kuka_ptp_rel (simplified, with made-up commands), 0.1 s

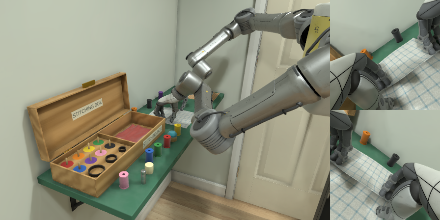R joints 70 71 -97 101 -138 34 -101, 600 -323 17, 0 8 -100, 100 1 0, 22, tips 16 32 134, 25 69 135, 7 72 136, -11 70 131. L joints 47 0 -64 81 8 -80 72, 609 -175 17, -1 -8 -100, -99 13 0, 26, tips 15 -30 134, 25 -72 136, 7 -72 135, -12 -72 131. Torso joints 741. Base. Camera 296 808 498, 29 -87 -39, -95 -32 3

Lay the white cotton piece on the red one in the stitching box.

R: PTP_REL {A1 -0.18, A2 0.17, A3 0.20, A4 0.51, A5 -0.40, A6 0.31, A7 0.34}
R: GRIP(19.4)
R: SET_middle({middle_x -0.2, middle_y -1.6, middle_z 0.5})
L: PTP_REL {A1 -0.32, A2 0.14, A3 -0.25, A4 0.34, A5 -0.72, A6 0.32, A7 0.31}
L: GRIP(19.7)
L: SET_thumb({thumb_x 0.0, thumb_y -4.0, thumb_z -1.0})
L: SET_index({index_x 0.0, index_y 2.0, index_z -1.0})
L: SET_ring({ring_x 0.0, ring_y 4.8, ring_z 0.0})
